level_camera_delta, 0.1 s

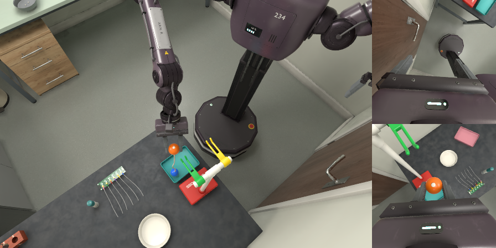R -27 808 264, 7 82 -57, -99 0 -12, 40. L 545 564 327, 0 100 0, -85 0 53, 110. Camera 1202, 2 91 41, 100 -2 0

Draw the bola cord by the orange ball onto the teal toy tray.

R528508522500500500491 L501500501500500500500
